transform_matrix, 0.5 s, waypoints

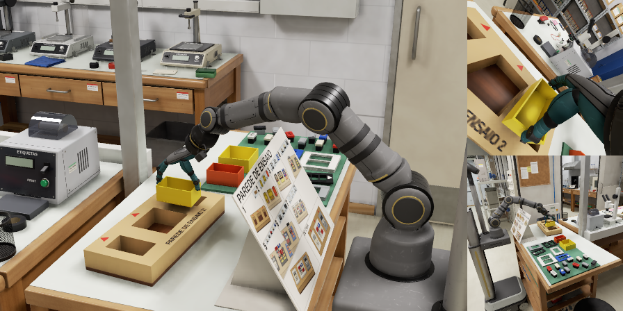R 632 -94 117, 1 -5 -100, 100 -3 1, 81, tips 13 -16 100, 17 93 101, 3 93 103. Base. Camera 20 1239 793, 30 -88 -38, -95 -32 0
matrix: 0.034 0.999 0.011 0.632 0.998 -0.034 -0.046 -0.094 -0.045 0.012 -0.999 0.117; gripper: 0.081; thumb: 0.013 -0.016 0.100; index: 0.017 0.093 0.101; middle: 0.003 0.093 0.103
base: 0.000 0.000 0.000

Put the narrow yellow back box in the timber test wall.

matrix: 0.063 0.998 0.021 0.650 0.995 -0.061 -0.074 0.069 -0.072 0.025 -0.997 0.119; thumb: 0.011 -0.011 0.101; index: 0.018 0.085 0.104; middle: 0.003 0.090 0.104
